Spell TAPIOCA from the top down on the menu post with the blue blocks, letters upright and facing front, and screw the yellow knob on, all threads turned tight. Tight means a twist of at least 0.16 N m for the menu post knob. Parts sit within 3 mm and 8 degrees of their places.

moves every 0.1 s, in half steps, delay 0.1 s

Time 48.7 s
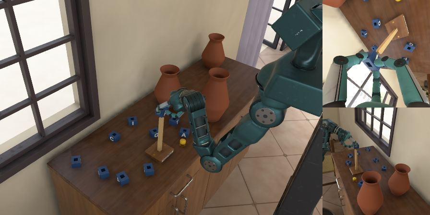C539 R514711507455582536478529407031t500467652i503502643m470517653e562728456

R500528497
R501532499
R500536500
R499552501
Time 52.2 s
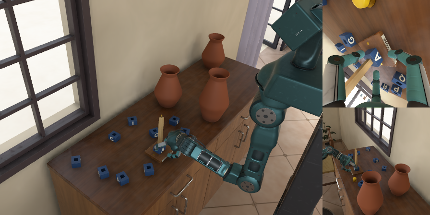C539 R515764505455581538477530407069t500459652i540523653m464521653e595734439

R472456439494500503500i492495498m504498499
R444460435493500501500t500508498i481489496m511494497
R418466448491498502500t500501500i499500499m501500500
R402472469490496501500t500499501i500500501
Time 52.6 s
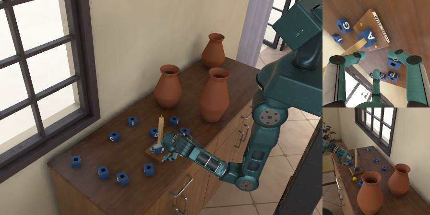C539 R507755492454582534477526406055t500464651i532519651m471517651e592734440

R395478494492494500500i502501501
R396480516494494500500
R399484532497492500500
R404486543497490500500
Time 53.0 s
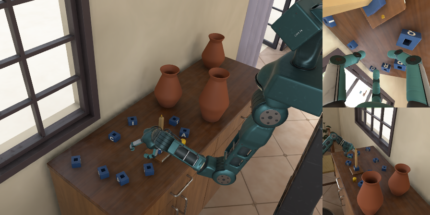C539 R484750492453583528481521404061t500461653i534520652m467519652e571732445

R412492558500488500500
R417498569503486500500
R431504581504484502500
R447510591506482500500
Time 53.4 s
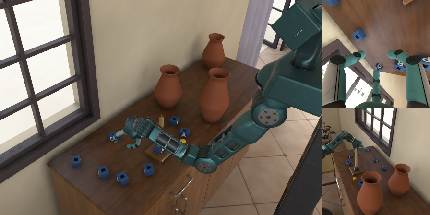C539 R467749502451584524489521403061t500461653i534520652m467519652e553725453

R467518595507482502500
R482524591508484503500
R493532573507486502500
R497538554506490500500
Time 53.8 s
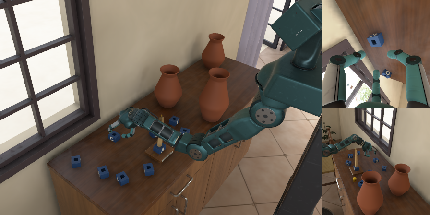C539 R458753524448583521502526404061t500461653i534520652m467519652e547718463

R501536531506494500500
R501528513
R503516503
R501504501500500500500
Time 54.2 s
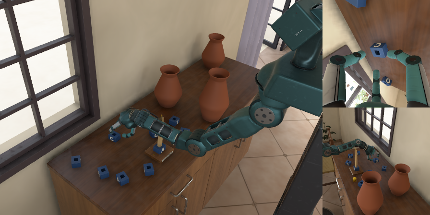C539 R458760530447582521507529404061t500461653i534520652m467519652e546717467

hold
hold
hold
R500520500
R500540500
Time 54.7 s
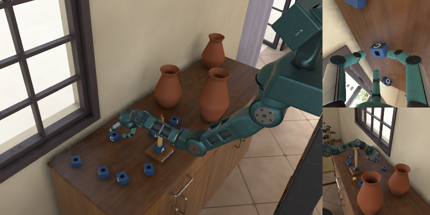C539 R458760530447582521507529404061t500461653i534520652m467519652e546717467

R500546500
R500538500
R500528500
R501518499t500503500i498499500m502499500
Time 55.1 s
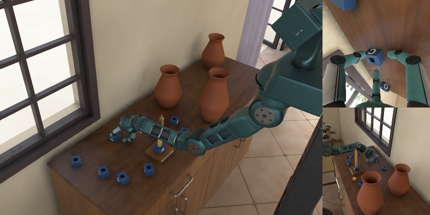C539 R458769530447582521507529404061t500461653i534520652m467519652e546716468

R501518499t500509500i495497501m507496500
R500518500t500512500i492495501m510494500
R499516501t500512500i493496502m510494500
R499514501t500504500i493496502m501500500
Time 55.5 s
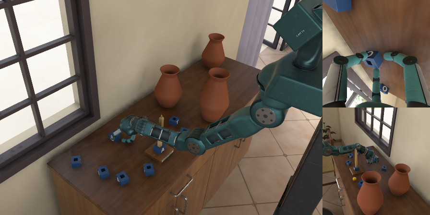C539 R458771530447582521507529404048t500467653i526515651m471517652e545715468

Rt500499499i493496501m499500499
Rt500507498i501500500m508495497
Rt500514495i496498497m518489494
Rt500520492i490494493m525485489
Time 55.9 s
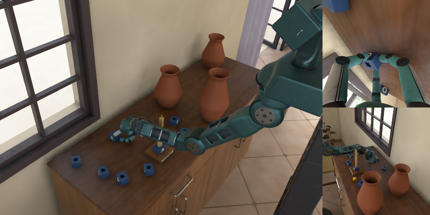C539 R458772530447582521506529404036t500470653i515508651m472516653e545715468

Rt500520492i486492491m525485489
R501502499500500500500
Ri494496496
R500502500i495497497
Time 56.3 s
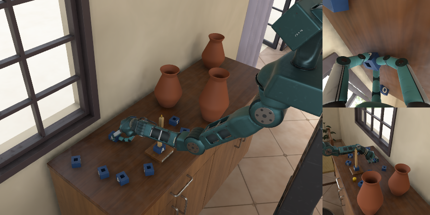C539 R458772530447582521506529404028t500472653i508504646m473515653e545715468

R500498500
R500478500499502501500
R499456501496506501500t500517494i498499500m520487491
R497442500487518506500t500515495i502501502m517489493
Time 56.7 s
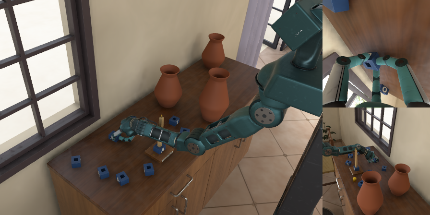C539 R458772530447582521506528404028t500472653i507504645m474515653e546716468

R499442499475532511500m517488492
R497452497470542514500m517488492
R494462500465546515500t500516494i499499499m518488492
R494468500462548515500t500518493i496497497m520486491
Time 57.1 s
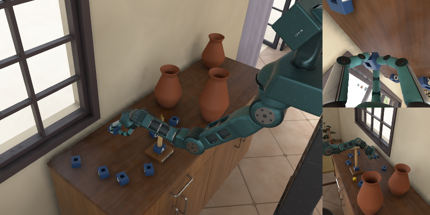C539 R458759530445581520483512402029t500472653i509505647m473515653e544714468

R497474500461550514500t500519492i494496496m522485489
R497476500461550514500t500520491m523485488
R499476499460548512500m523485488
R499478499460546512500m523485489
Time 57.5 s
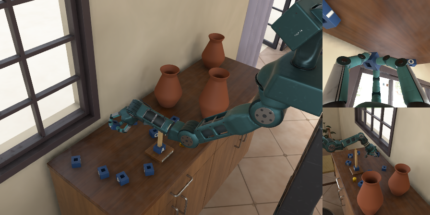C539 R457753530443580518449482416028t500472653i507504646m474515653e538708472

R500478500460548512500t500520492m523484489
R500478500458548511500m523484489
R500478500458546511500m523484489
R500478500458546511500m523484489
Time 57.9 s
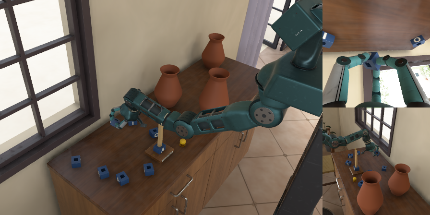C539 R456749529441579515428457445028t500472653i507504646m474515653e533700477

R500478500457546509500m523484489
R501478499457546509500m523484489
R503480500457546506500m523484489
R503480500457546506500m523484489
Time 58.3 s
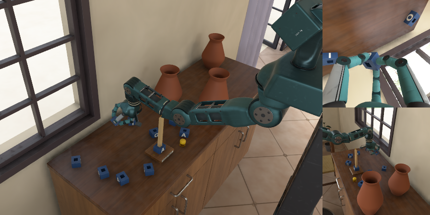C539 R456743529439579510421439495028t500472653i507504646m474515653e531692484

R504478499457546506500m523484488
R506478497456546505500m523484488
R507476499455544503500m523484488
R508476500455544500500m523484488
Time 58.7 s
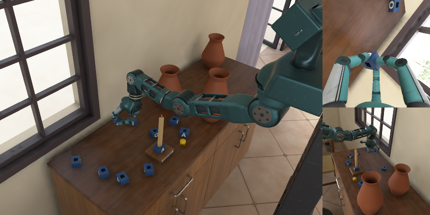C539 R457739528439579506430442542028t500472653i507504646m474515653e531684490

R508478500455546500500m523484488
R510478499455546500500m523484488
R511476498455544498500m523483488
R516474497455544495500m523483488
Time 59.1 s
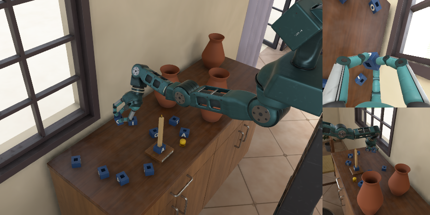C539 R459734528440580500452464580028t500472653i507504646m474515653e533677497

R519474497455544495500m522483488
R520476495455544495500m522483488
R521474497455544492500m522483488
R524474494455544489500m522483488
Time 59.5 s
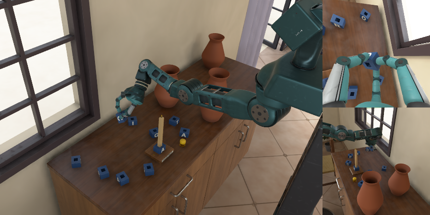C539 R463728527442581492482496598028t500472653i507504646m474515653e537679500

R529474493455544486500m522483488
R533474492455544486500m522483488
R539472492456544483500m522483488
R543470491456542481500m522483488
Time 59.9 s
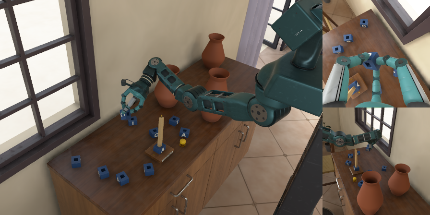C539 R469722526446582484516529594028t500472653i507504646m474515653e544688500

R547470490457542479500m522483488
R550472487457544477500m522483488
R555474486457544474500m522483488
R560476486460542471500m522483488
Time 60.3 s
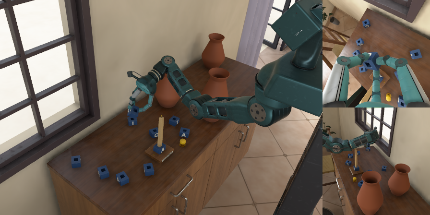C539 R479716523452584474550551570028t500472653i507504646m474515653e551697499

R565476485462540470500m522483488
R570478485462540470500m522482488
R572480484463540468500m522482488
R567486485468536467500m522482488
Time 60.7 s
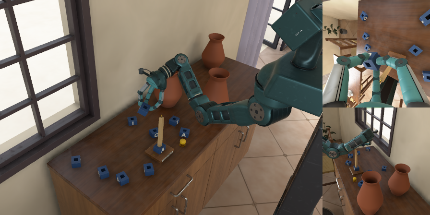C539 R491711520459584465575553539028t500472653i507504646m474515653e559704497

R563490486472532469500t499515494i502501501m516486493
R553494487477526472500m516486493
R543500491483522478500m516486493
R532508493488514484500m517486492
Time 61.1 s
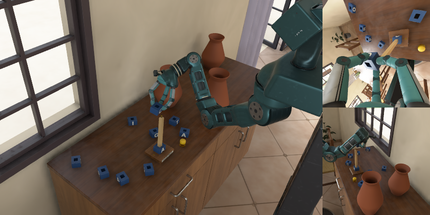C539 R507708517469584455593536504029t500472653i508505646m473515653e564707497

R520512495491508490500t500512496i504502502m513490495
R510508496496504496500m513490495
Rm513490495
Rm513489495
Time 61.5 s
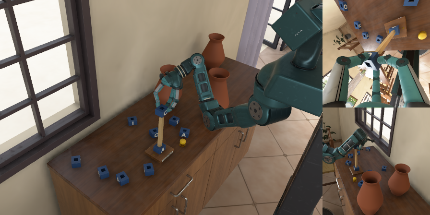C539 R512710516472583451596529494032t500472653i511506648m473516653e566709496

Rm513489495
R499500501m513489495
R500508503497500500500m513489494
R501518501496502501500m513489494
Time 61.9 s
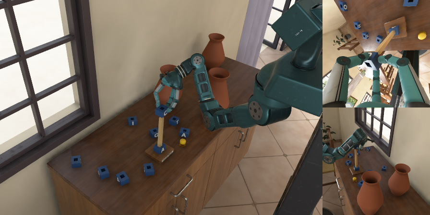C539 R512710516472583451596529494032t500472653i512507649m473516653e566709496

R500524500m513489494
R500526500m513490495
R500530500m513490495
R500534500m513490495
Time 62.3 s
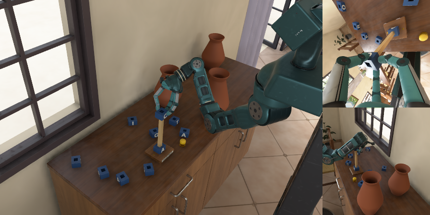C539 R512716516471582450595529492032t500472653i512507649m473516653e567711494

R500544500m513490495
R500556500m513490495
R500558500m513490495
R501552499m513490495
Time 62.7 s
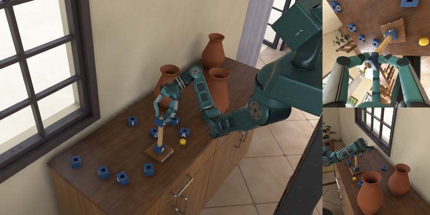C539 R512725516471582450595529492032t500472653i512507649m473516653e569715491

R500538500m513490494
R500526500m513490494
R500512500m513490495
Rm513490495
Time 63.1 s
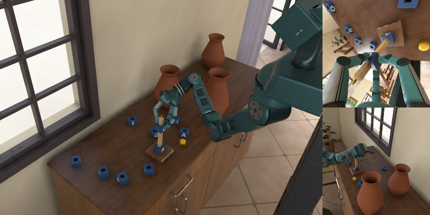C539 R512734516471582450595529492032t500472653i512507649m473516653e570717488

Rm513490495
Rm513490495
R500500500m513490495
R500508500m513490495e500510500
R500522500m513490495e500524500
R500536500t500511496m514490495e500538500
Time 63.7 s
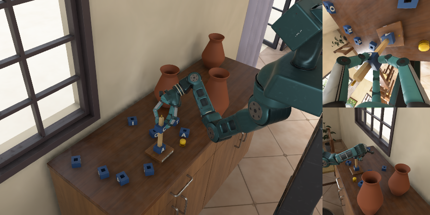C539 R512735516471582450595529492032t500472653i512507649m473516653e570718487

R500548500m514490495e501544499
R500554500m514490495e502546496
R500546500m514490494e501544499
R500542500m514490494e500542500
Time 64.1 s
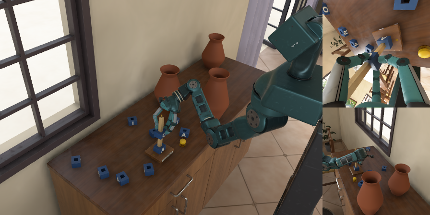C539 R512745516471582450595529492032t500472653i512507649m473516653e571727487

R500540500m514490494e500542500
R500542500m513490495e501542499
R500540500m513490495e500542500
R500536500m513490495e500542500
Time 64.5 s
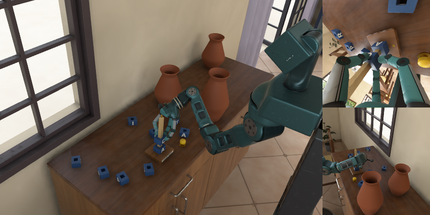C539 R512754516471582450595529492032t500472653i512507649m473516653e571736487

R500528500m514490495e498538504
R500514500m514490495e500522503
Rm514490494
Rm514490494
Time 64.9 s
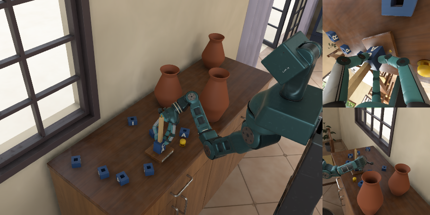C539 R512760516471582450595529492032t500472653i512507649m473516653e570744488

Rm514490494
Rm514490495
Rt500510497m512491496
Rt500504499m505496499
Rt500499500m500500499
Rt500499500i501501500m499500500
Rt500499499i502501500m499501499
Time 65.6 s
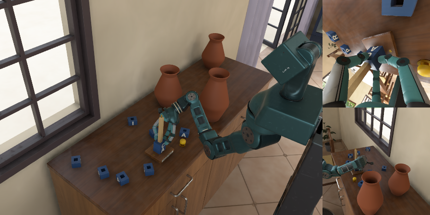C539 R512760516471582450595529492034t500471653i512507649m472516653e570744488

Rt500498500i503502501m498501500
Rt500496500i505503501m497502500
Rt500491500i515509503m493504500
Rt500494500i516509503m495503500
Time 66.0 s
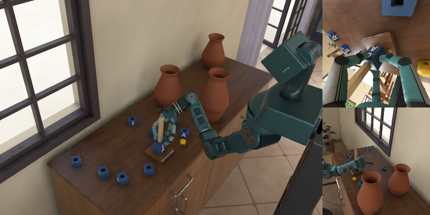C539 R512760516471582450595529492042t500467653i517510649m469518653e570744488

Rt500497499i513507502m498501499
Ri507504501m502499499
hold
hold
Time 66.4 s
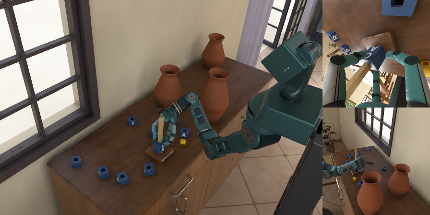C539 R512760516471582450595529492059t500462652i531518652m467519652e570744488

hold
R500498500
R503490506
R505480514501498501500
R496472525505492509500
R478468533510482518500
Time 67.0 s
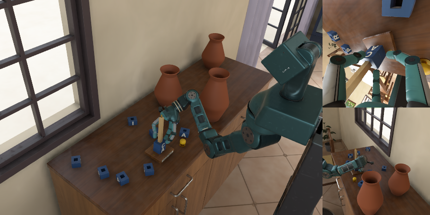C539 R513759517471582450595529493059t500462652i532518652m467519652e570743489

R456472534517472528500
R437482532524464535500t500498500i503502500m498501500
R428492525528460540500t500497500
R426496516530458540500m498501500
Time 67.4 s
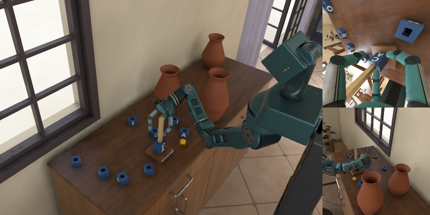C539 R506753524466581453589544511059t500462652i532518652m467519652e566734497

R427498509532460539500
R429498505536460537500
R432500496538460536500
R435500491539460535500
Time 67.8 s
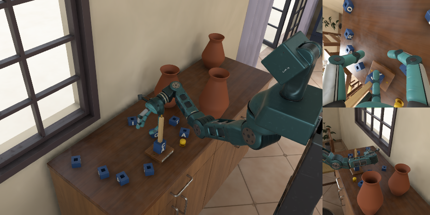C539 R490752527456580459564560548064t500459652i535520652m465520652e557724502

R437500487541460533500
R440500484544460531500
R443500481544460528500
R444500480543460526500
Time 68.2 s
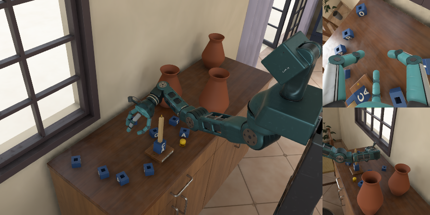C539 R475752525447578468530552580064t500459652i535520652m465520652e547715503

R449500479544458525500
R452498476547458522500
R455496476547458519500
R455496476546458518500
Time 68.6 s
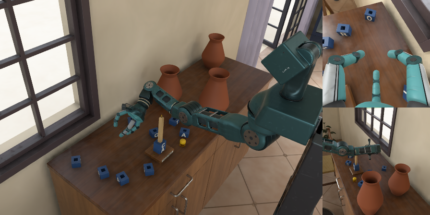C539 R462752520440577478489520597064t500459652i535520652m465520652e539707501

R460496477544456517500
R463496477545456514500
R466496477545456511500
R467496476546454510500
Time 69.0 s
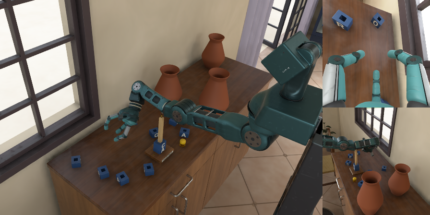C539 R453751515437575483457484589064t500459652i535520652m465520652e531700496

R469494477546454510500
R470494479545454508500
R473494479544452507500
R476494479542452505500
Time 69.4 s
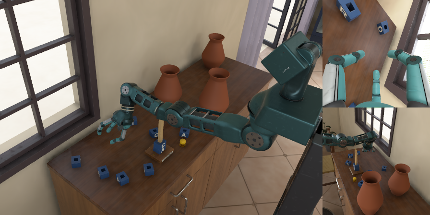C539 R446750510436576487433454558064t500459652i535520652m465520652e525699489

R476496479542452505500
R477496480542452505500
R477496480542450505500
R477498483541450504500
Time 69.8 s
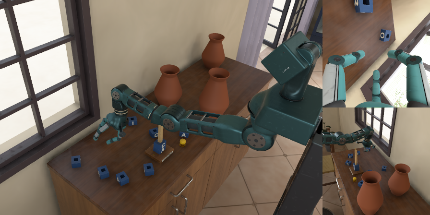C539 R441749506438577488422439513064t500459652i535520652m465520652e520699482

R477498483539450505500
R478498482539450505500
R480500483539448505500
R478500485538448503500
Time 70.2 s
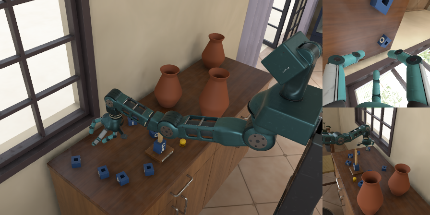C539 R436749502440579488428440465064t500459652i535520652m465520652e518702475

R478502485538448503500
R479502486538448506500
R481502485536448508500
R481504485538448506500
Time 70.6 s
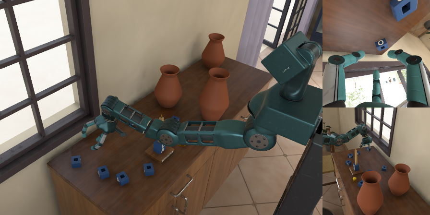C539 R432749499442581487453454424064t500459652i535520652m465520652e517707469

R478506485538448506500
R479506486535446506500
R479508486536446508500
R479510486535448509500
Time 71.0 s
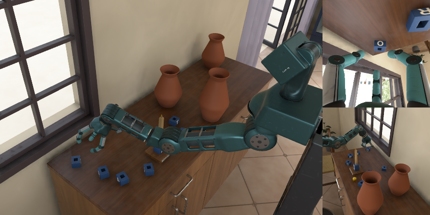C539 R427750495444582487490478403064t500459652i535520652m465520652e519714465

R479512486535448509500
R479512486535448509500
R481514488535452509500
R482516489531456507500
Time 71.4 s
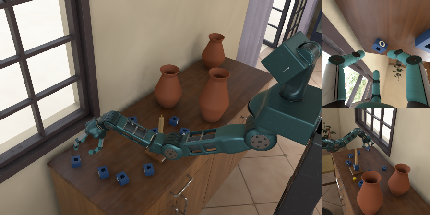C539 R423752493444582486526501403064t500459652i535520652m465520652e521719463

R486520491525462507500
R489520494519470507500
R493522495514480504500
R496522498508488503500
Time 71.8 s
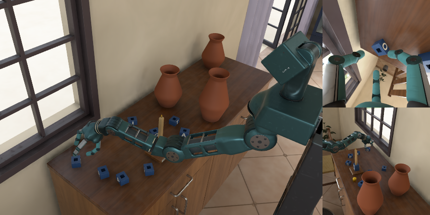C539 R419756490444582487554523419064t500459652i535520652m465520652e523722463

R499516499504494502500
hold
R500502497
hold
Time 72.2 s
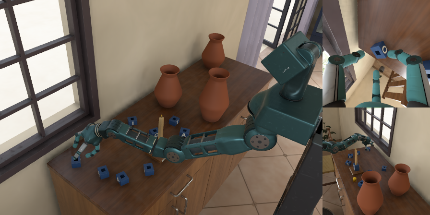C539 R419760490444582487560529425064t500459652i535520652m465520652e524723463

R500500500
hold
R500506500
R500526500
R501540499
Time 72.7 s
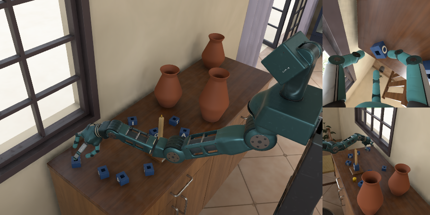C539 R418760490444582487560529425064t500459652i535520652m465520652e524723463

R500540500
R500534500
R500524500
R501516501t500504500i496498500m503498500
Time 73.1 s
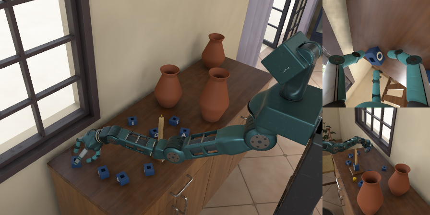C539 R418769490444582487560529425064t500459652i535520652m465520652e524723463

R500516500t500510500i493496501m508495500
R499518499t500512500i491495501m510494500
R499518499t500512500i492495501m510494500
R500516500t500499500i491495501m499501500
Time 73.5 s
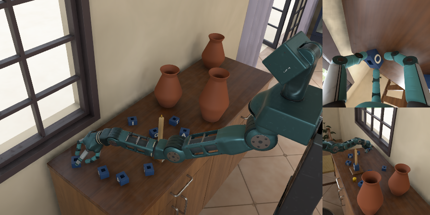C539 R419770490444582487560529425050t500466652i527515651m470517652e524723463

Ri490495500
Rt500508498i496497498m509495497
Rt500511497i498499497m512493497
Rt500512497m513492496
